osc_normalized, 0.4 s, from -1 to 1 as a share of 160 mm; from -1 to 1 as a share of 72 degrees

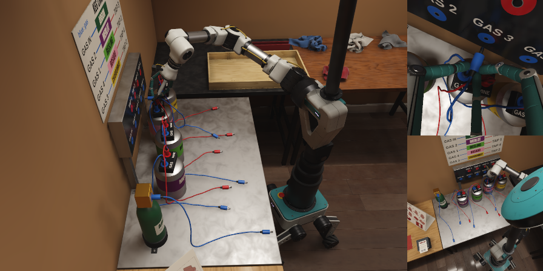R 709 -387 294, 50 -16 -85, -37 -93 -4, 11, tips 0 -15 199, 6 9 198, -6 7 197. Base. Camera 848 792 1181, -22 -68 -70, -94 33 -2

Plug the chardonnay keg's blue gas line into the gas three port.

[0.084, -0.025, 0.002, 0.001, -0.003, -0.003, 1.00, 0.000, 0.000, 0.000, 0.000, 0.000, 0.000, 0.000, 0.000, 0.000, 0.000, 0.000, 0.000]
